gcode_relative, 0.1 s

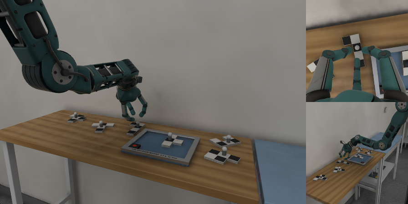R 550 -220 69, 36 -22 -91, -84 -50 -21, 29, tips 0 -23 153, 20 12 152, -20 11 152. Camera -274 -293 328, 97 0 -24, 0 -100 1

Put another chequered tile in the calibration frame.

G91 G1 X2.1 Y-1.0 Z-5.1 A0.0 B0.0 C0.0 S29.2
